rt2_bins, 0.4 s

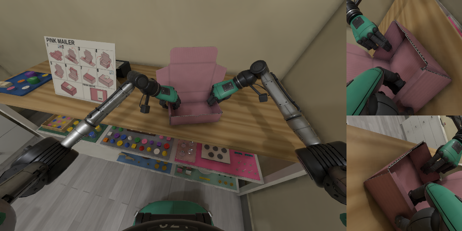R 578 -208 41, 36 9 -93, -28 96 -1, 2, tips 21 44 122, 23 62 124, 10 60 125, -10 44 56, -22 42 51. L 548 17 41, 33 1 -95, -10 99 -2, 20, tips 16 -33 123, 23 -69 124, 6 -66 124, -10 -41 62, -21 -40 56. Base. Head 0 41. Camera 138 0 440, 66 0 -75, 0 -100 0

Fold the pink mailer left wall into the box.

0 128 128 128 128 128 128 255 128 128 128 128 128 128 128 128 128 128 128 128 128 128 128 128 129 129 123 127 126 255 128 123 126 127 132 127 127 133 127 128 128 127 128 127 127 128 128 128 128 128
